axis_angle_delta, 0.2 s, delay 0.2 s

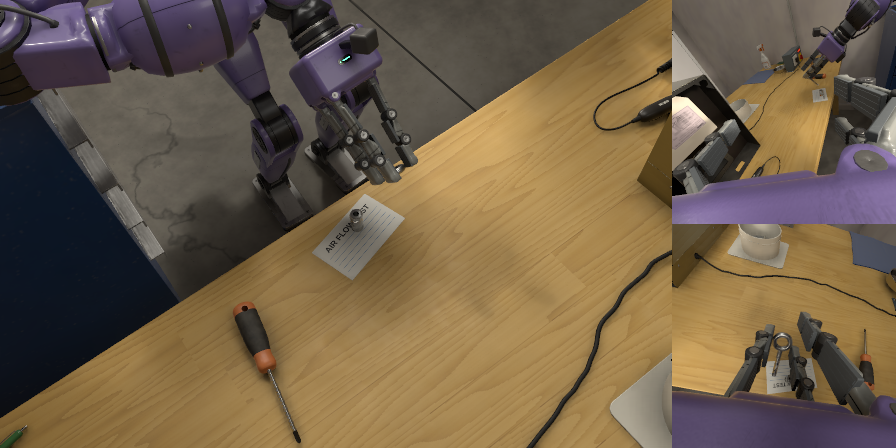R 642 -153 165, 78 3 -63, 4 -100 0, 29. L 536 254 284, 48 -85 -20, -88 -47 -11, 128. Camera 1051 -440 841, -47 22 -85, 57 82 -10

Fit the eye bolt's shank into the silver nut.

right position: -0.6 -2.8 0.1; rotation: -0.06 -0.36 -0.93 17.9; gripper: 2.2
left position: 0.0 0.0 0.0; rotation: 0.53 -0.84 0.14 0.1
